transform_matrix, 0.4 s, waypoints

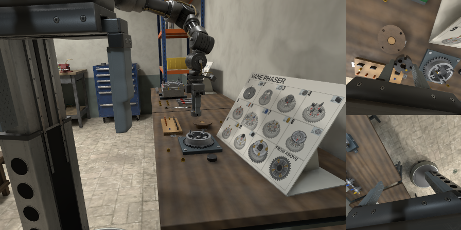R 350 -451 296, 0 0 -100, -100 -9 0, 110. L 410 317 106, 0 0 -100, 34 -94 0, 47. Base. Camera 493 -627 352, -19 94 -27, 98 19 -3
right matrix: 0.088 -0.996 -0.004 0.350 -0.996 -0.088 0.001 -0.451 -0.002 0.004 -1.000 0.296; gripper: 0.110
left matrix: 0.940 0.341 0.000 0.410 0.341 -0.940 0.000 0.317 0.000 0.000 -1.000 0.106; gripper: 0.047
base: 0.000 0.000 0.000

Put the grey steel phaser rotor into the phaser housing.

right matrix: 0.088 -0.996 -0.004 0.349 -0.996 -0.088 0.002 -0.451 -0.002 0.003 -1.000 0.296
left matrix: 0.973 -0.232 0.001 0.419 -0.232 -0.973 -0.008 0.260 0.003 0.008 -1.000 0.107; gripper: 0.037
base: 0.000 0.000 -0.001
